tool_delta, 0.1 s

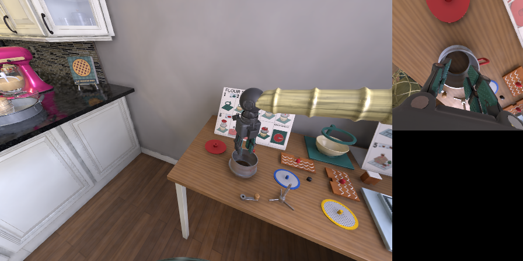R 214 442 482, 7 100 2, 98 -7 19, 40. Base. Camera 1396, 0 58 81, 100 0 0

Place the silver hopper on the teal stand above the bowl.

R499473504506500499500 B500500500
